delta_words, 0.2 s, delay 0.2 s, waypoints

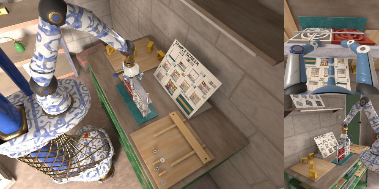R -46 801 662, 8 100 1, 1 -1 100, 56, tips 0 -40 147, 32 18 147, -28 15 148. Base. Camera 992, 0 81 58, 100 0 0

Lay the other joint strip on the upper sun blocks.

R down 23 tipaway 0 close 15t500504500i493501499m512492496 B500500500
